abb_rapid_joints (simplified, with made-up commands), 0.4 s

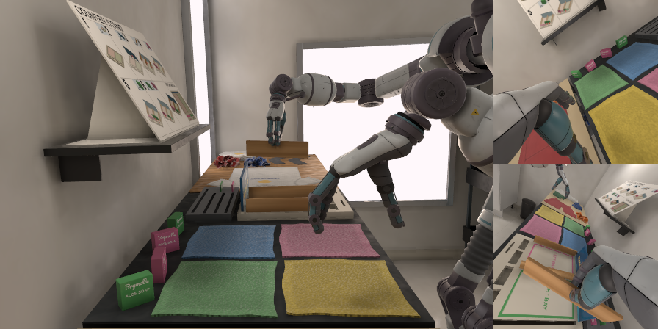R joints 69 62 -50 93 101 -71 -49, 686 -355 233, 2 0 -100, 34 94 0, 3, tips 21 47 153, 28 70 154, 6 70 155. L joints 11 46 24 116 50 -83 3, 553 549 197, 0 0 -100, -100 0 0, 119, tips 21 14 152, 30 -130 154, 6 -130 154. Torso joints 528. Base. Camera 702 1246 434, 7 -98 -18, -100 -6 -4
T_ROB_R: MoveAbsJ [68.7,61.9,-49.8,93.3,100.6,-71.0,-49.0], v10, fine, tool0;
T_ROB_R: g_MoveTo 2.9;
T_ROB_R: Set_thumb [20.7,46.7,152.8];
T_ROB_R: Set_index [28.0,69.8,154.4];
T_ROB_R: Set_middle [6.4,70.2,154.5];
T_ROB_L: MoveAbsJ [11.2,46.2,24.1,115.6,50.1,-83.3,3.2], v10, fine, tool0;
T_ROB_L: g_MoveTo 119.0;
T_ROB_L: Set_thumb [21.4,13.5,151.9];
T_ROB_L: Set_index [29.9,-129.6,153.6];
T_ROB_L: Set_middle [5.8,-130.1,154.5];
Set_torso [528.2];
Set_base [0.0,0.0,0.0];

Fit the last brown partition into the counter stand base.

T_ROB_R: MoveAbsJ [67.1,62.9,-48.9,89.9,106.8,-80.0,-67.1], v150, fine, tool0;
T_ROB_R: g_MoveTo 0.0;
T_ROB_R: Set_thumb [24.3,73.3,141.0];
T_ROB_R: Set_index [28.6,50.8,146.5];
T_ROB_R: Set_middle [6.8,60.3,150.1];
T_ROB_L: MoveAbsJ [11.2,46.2,24.0,115.6,50.1,-83.3,3.2], v10, fine, tool0;
